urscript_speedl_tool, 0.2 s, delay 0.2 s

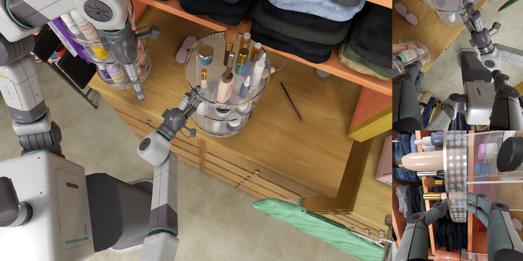R -13 735 376, 60 -10 79, 6 99 8, 26, tips 0 -21 145, 12 23 147, -12 23 147. L -170 563 354, 0 100 0, 25 0 -97, 126, tips 0 75 145, 12 -74 147, -12 -74 147. Camera 1086, -2 95 32, 100 2 0

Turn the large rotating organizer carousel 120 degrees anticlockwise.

speedl(in_tool([0.123, 0.000, 0.005, 0.02, -0.35, 0.02]), a=5) # right
rq_move(232) # right
set_thumb([0.000, 0.000, 0.000]) # right
set_index([0.000, 0.000, 0.000]) # right
set_middle([0.000, 0.000, 0.000]) # right
speedl(in_tool([0.000, 0.000, 0.000, 0.00, 0.00, 0.00]), a=5) # left
rq_move(0) # left
set_thumb([0.000, 0.000, 0.000]) # left
set_index([0.000, 0.000, 0.000]) # left
set_middle([0.000, 0.000, 0.000]) # left
